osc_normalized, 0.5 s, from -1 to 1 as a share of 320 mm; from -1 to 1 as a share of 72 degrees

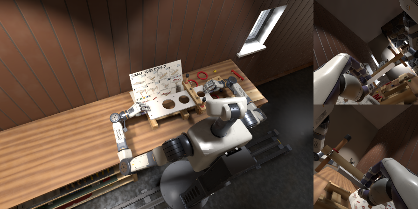R 434 -265 192, 1 86 -51, 6 51 86, 8, tips 16 34 124, 20 57 125, 4 58 125, -12 55 122, -28 54 109. L 449 195 192, -5 -89 -44, -3 45 -89, 7, tips 15 -34 124, 21 -56 126, 4 -56 124, -13 -53 120, -28 -53 110. Base. Camera -197 494 1362, 48 -27 -84, -40 -91 6

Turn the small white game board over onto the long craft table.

[0.015, -0.002, 0.233, 0.005, 0.184, 0.016, 1.00, 0.000, 0.000, 0.000, 0.000, 0.000, 0.000, 0.000, 0.000, 0.000, 0.000, -0.010, -0.004, 0.000, 0.000, 0.000, -0.017, 0.002, 0.232, 0.001, 0.185, 0.016, 1.00, 0.000, 0.000, 0.000, 0.000, 0.000, 0.000, 0.000, 0.000, 0.000, 0.002, -0.004, 0.002, 0.000, 0.000, 0.000, 0.000, 0.000, 0.000]
